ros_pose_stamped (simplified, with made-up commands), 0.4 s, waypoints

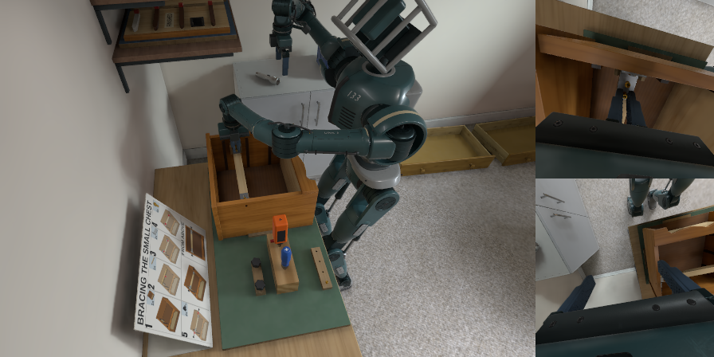R 275 -274 1216, -1 0 -100, 0 100 0, 110. L 488 -101 972, -3 -1 -100, -100 0 3, 8. Base. Camera 533 853 1850, -12 -66 -75, -98 18 0
right_pose: {position: {x: 0.2753, y: -0.2737, z: 1.2164}, orientation: {x: 0.000, y: -1.000, z: -0.001, w: 0.004}}
right_gripper: {position: 0.1100}
left_pose: {position: {x: 0.4883, y: -0.1011, z: 0.9721}, orientation: {x: 0.706, y: -0.708, z: -0.007, w: 0.013}}
left_gripper: {position: 0.0082}
base: {forward: 0.0000, left: 0.0000, turn_left: 0.000}

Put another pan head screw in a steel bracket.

right_pose: {position: {x: 0.2755, y: -0.2738, z: 1.2166}, orientation: {x: 0.000, y: -1.000, z: -0.001, w: 0.004}}
left_pose: {position: {x: 0.4883, y: -0.1011, z: 0.9706}, orientation: {x: 0.706, y: -0.708, z: -0.007, w: 0.013}}
left_gripper: {position: 0.0202}
base: {forward: -0.0001, left: 0.0001, turn_left: 0.000}
